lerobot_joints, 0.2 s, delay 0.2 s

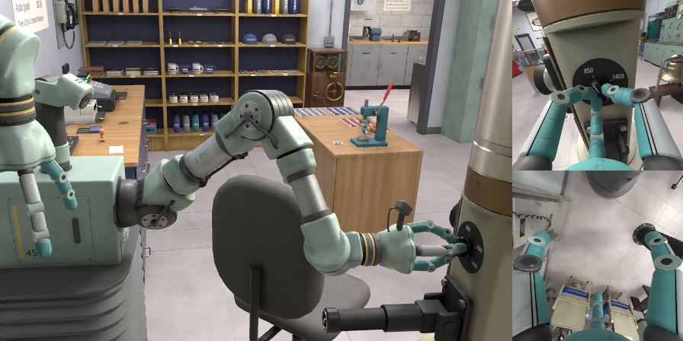R joints 139 -13 -108 36 -98 148 82, 446 82 1249, 0 0 -100, 0 100 0, 142, tips 0 -82 147, 71 41 147, -71 41 147. L joints -27 145 -36 105 -161 85 59, 344 789 1126, 2 100 0, 93 -2 37, 5, tips 0 15 145, 6 -6 143, -6 -6 143. Torso joints 274. Camera 1103 325 1565, -93 11 -35, 11 99 2
{"right_j1.pos": 139.4, "right_j2.pos": -13.2, "right_j3.pos": -108.1, "right_j4.pos": 35.6, "right_j5.pos": -97.9, "right_j6.pos": 148.0, "right_j7.pos": 81.7, "right_grip.pos": 100, "right_thumb_x.pos": 0.0, "right_thumb_y.pos": -81.8, "right_thumb_z.pos": 146.7, "right_index_x.pos": 70.7, "right_index_y.pos": 40.8, "right_index_z.pos": 146.7, "right_middle_x.pos": -70.7, "right_middle_y.pos": 40.8, "right_middle_z.pos": 146.7, "left_j1.pos": -27.3, "left_j2.pos": 144.7, "left_j3.pos": -35.6, "left_j4.pos": 104.7, "left_j5.pos": -161.4, "left_j6.pos": 84.9, "left_j7.pos": 59.2, "left_grip.pos": 4, "left_thumb_x.pos": 0.0, "left_thumb_y.pos": 14.7, "left_thumb_z.pos": 145.1, "left_index_x.pos": 6.0, "left_index_y.pos": -6.3, "left_index_z.pos": 142.8, "left_middle_x.pos": -6.3, "left_middle_y.pos": -5.9, "left_middle_z.pos": 142.8, "t1.pos": 274.3}

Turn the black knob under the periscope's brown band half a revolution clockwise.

{"right_j1.pos": 139.3, "right_j2.pos": -13.3, "right_j3.pos": -108.1, "right_j4.pos": 35.5, "right_j5.pos": -97.9, "right_j6.pos": 148.0, "right_j7.pos": 81.6, "right_grip.pos": 100, "right_thumb_x.pos": 0.0, "right_thumb_y.pos": -81.8, "right_thumb_z.pos": 146.7, "right_index_x.pos": 70.7, "right_index_y.pos": 40.8, "right_index_z.pos": 146.8, "right_middle_x.pos": -70.7, "right_middle_y.pos": 40.8, "right_middle_z.pos": 146.8, "left_j1.pos": -27.9, "left_j2.pos": 146.3, "left_j3.pos": -36.5, "left_j4.pos": 104.8, "left_j5.pos": -159.7, "left_j6.pos": 82.6, "left_j7.pos": 11.7, "left_grip.pos": 12, "left_thumb_x.pos": 0.0, "left_thumb_y.pos": -12.8, "left_thumb_z.pos": 125.5, "left_index_x.pos": -12.0, "left_index_y.pos": 14.8, "left_index_z.pos": 123.8, "left_middle_x.pos": 12.7, "left_middle_y.pos": 13.7, "left_middle_z.pos": 123.3, "t1.pos": 274.1}
